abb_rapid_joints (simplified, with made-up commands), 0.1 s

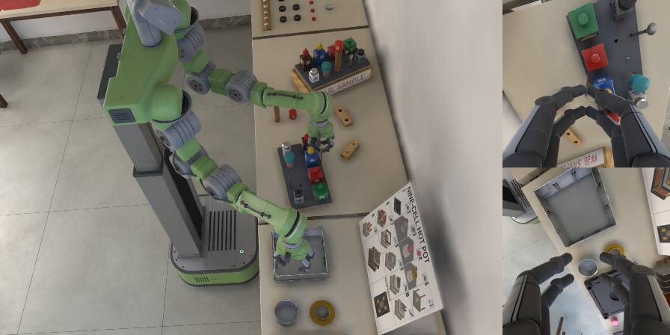R joints 45 1 83 30 115 154 92, 410 -529 229, 0 0 -100, 92 -39 0, 40, tips 19 -28 146, 18 28 147, -18 28 146, -18 -28 146. L joints -29 12 70 21 43 -127 61, 544 -42 168, 5 3 -100, -98 21 -4, 0, tips 18 8 147, 18 -9 147, -18 -6 146, -18 6 145. Torso joints 747. Base. Camera 424 -1126 1612, -9 57 -82, 99 -1 -11
T_ROB_R: MoveAbsJ [45.2,1.2,83.5,30.3,114.9,154.0,92.4], v10, fine, tool0;
T_ROB_R: g_MoveTo 39.9;
T_ROB_R: Set_thumb [18.5,-27.9,146.4];
T_ROB_R: Set_index [18.4,28.0,146.7];
T_ROB_R: Set_middle [-18.4,27.6,146.5];
T_ROB_R: Set_ring [-18.4,-28.0,146.3];
T_ROB_L: MoveAbsJ [-28.6,12.2,70.4,21.1,42.6,-127.5,61.1], v10, fine, tool0;
T_ROB_L: g_MoveTo 0.3;
T_ROB_L: Set_thumb [18.2,7.6,146.6];
T_ROB_L: Set_index [18.4,-8.8,146.7];
T_ROB_L: Set_middle [-18.4,-6.2,145.5];
T_ROB_L: Set_ring [-18.4,5.6,145.5];
Set_torso [747.5];
Set_base [0.0,0.0,0.0];

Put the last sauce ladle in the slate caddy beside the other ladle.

T_ROB_R: MoveAbsJ [45.2,1.3,83.3,30.4,115.0,153.9,92.5], v10, fine, tool0;
T_ROB_R: g_MoveTo 40.0;
T_ROB_R: Set_thumb [18.3,-27.6,146.4];
T_ROB_R: Set_index [18.4,28.1,146.7];
T_ROB_R: Set_middle [-18.4,27.9,146.5];
T_ROB_R: Set_ring [-18.4,-28.1,146.2];
T_ROB_L: MoveAbsJ [-32.4,2.7,81.0,20.5,44.3,-129.2,74.6], v500, fine, tool0;
T_ROB_L: g_MoveTo 0.0;
T_ROB_L: Set_thumb [18.2,0.0,143.5];
T_ROB_L: Set_index [18.4,2.7,141.7];
T_ROB_L: Set_middle [-18.4,1.2,142.0];
T_ROB_L: Set_ring [-18.4,-1.9,142.0];
Set_base [0.1,0.0,0.0];
